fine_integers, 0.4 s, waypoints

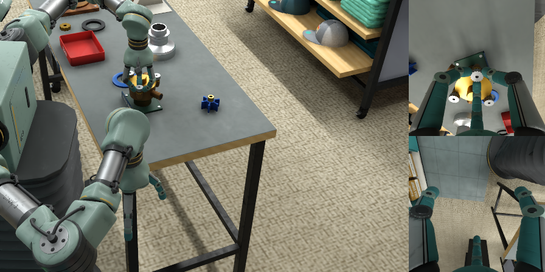R 386 -235 190, 0 0 -100, 0 100 0, 142, tips 0 -82 147, 71 41 147, -71 41 147. L 369 366 108, 0 0 -100, -84 -54 0, 23, tips 0 19 147, 17 -10 146, -17 -10 147. Base. Camera 478 -1132 1162, 6 76 -64, 100 -3 5
38570,-23517,19000,5,-31398,-2,14210,0,-8181,14668,7068,4080,14675,-7069,4079,14675,36856,36570,10797,27586,-15018,8,2297,0,1911,14658,1673,-969,14647,-1736,-996,14676,0,0,0

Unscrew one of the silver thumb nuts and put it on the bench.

38560,-23466,19010,4,-31401,-23,14210,0,-8180,14669,7068,4080,14675,-7068,4079,14675,36865,36594,10721,31118,-4244,-6,548,0,1024,14266,609,-324,14130,-597,-361,14087,40,-24,-8
